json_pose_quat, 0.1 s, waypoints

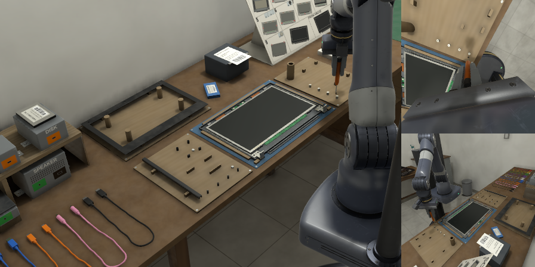R 327 -387 914, 1 0 -100, -86 -52 0, 13. Camera -264 1010 1816, 51 -61 -60, -80 -60 -7
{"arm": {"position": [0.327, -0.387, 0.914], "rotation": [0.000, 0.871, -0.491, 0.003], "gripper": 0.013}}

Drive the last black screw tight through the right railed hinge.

{"arm": {"position": [0.331, -0.367, 0.918], "rotation": [-0.001, 0.998, -0.070, 0.003], "gripper": 0.000}}
